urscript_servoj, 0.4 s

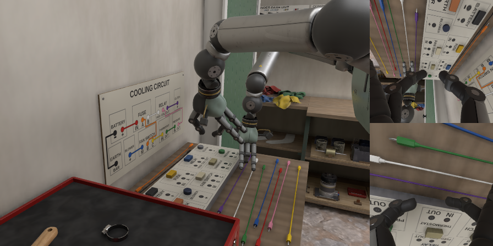R joints 107 22 -128 110 -51 1 71, 485 -96 49, 7 6 -100, -24 97 4, 46, tips 0 -34 130, 23 102 130, 0 30 131, -23 102 130. L joints 121 51 -117 101 -59 31 -33, 564 203 260, 8 -43 -90, 100 1 8, 21, tips 0 23 144, 23 -100 132, 0 -16 145, -23 -100 132. Torso joints 724. Base. Camera 381 1023 544, 29 -91 -29, -95 -30 1
servoj([1.8692, 0.3759, -2.2405, 1.9267, -0.8920, 0.0112, 1.2459]) # right
rq_move(162) # right
set_thumb([0.000, -0.034, 0.130]) # right
set_index([0.023, 0.102, 0.130]) # right
set_middle([0.000, 0.030, 0.131]) # right
set_ring([-0.023, 0.102, 0.130]) # right
servoj([2.1166, 0.8919, -2.0355, 1.7666, -1.0369, 0.5380, -0.5831]) # left
rq_move(213) # left
set_thumb([0.000, 0.023, 0.144]) # left
set_index([0.023, -0.100, 0.132]) # left
set_middle([0.000, -0.016, 0.145]) # left
set_ring([-0.023, -0.100, 0.132]) # left
set_torso([0.724])
set_base([0.000, 0.000, 0.0000])

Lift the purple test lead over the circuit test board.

set_thumb([0.000, -0.033, 0.130]) # right
set_index([0.023, 0.103, 0.129]) # right
set_middle([0.000, 0.031, 0.131]) # right
set_ring([-0.023, 0.103, 0.129]) # right
servoj([2.0467, 0.9555, -1.9839, 1.7685, -0.9861, 0.4589, -0.3412]) # left
rq_move(206) # left
set_thumb([0.000, 0.023, 0.145]) # left
set_index([0.023, -0.103, 0.129]) # left
set_middle([0.000, -0.020, 0.147]) # left
set_ring([-0.023, -0.103, 0.129]) # left
